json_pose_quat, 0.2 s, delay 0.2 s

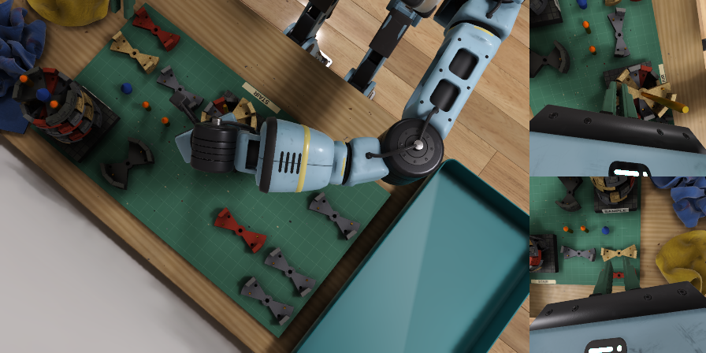R 481 -289 160, 42 9 -90, 20 -98 0, 18. L 558 -16 115, -19 -39 -90, -90 43 0, 7. Base. Camera 689 250 1080, -14 -12 -98, -63 77 -1
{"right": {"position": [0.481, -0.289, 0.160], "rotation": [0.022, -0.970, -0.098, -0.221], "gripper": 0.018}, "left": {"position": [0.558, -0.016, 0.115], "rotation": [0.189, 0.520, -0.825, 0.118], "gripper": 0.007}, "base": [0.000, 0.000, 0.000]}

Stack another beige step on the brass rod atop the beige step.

{"left": {"gripper": 0.018}}
